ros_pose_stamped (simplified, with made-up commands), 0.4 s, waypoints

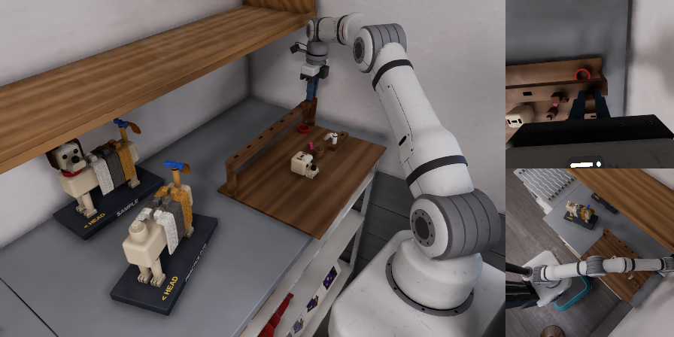R 670 -395 145, 5 1 -100, 17 -99 0, 16. Base. Camera -21 564 699, 58 -56 -60, -71 -71 -2
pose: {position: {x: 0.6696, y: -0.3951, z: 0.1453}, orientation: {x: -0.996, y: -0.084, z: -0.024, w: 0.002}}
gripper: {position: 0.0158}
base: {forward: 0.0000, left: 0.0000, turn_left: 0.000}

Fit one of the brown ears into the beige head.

pose: {position: {x: 0.6584, y: -0.3933, z: 0.1612}, orientation: {x: -0.998, y: -0.065, z: -0.023, w: 0.002}}
gripper: {position: 0.0072}
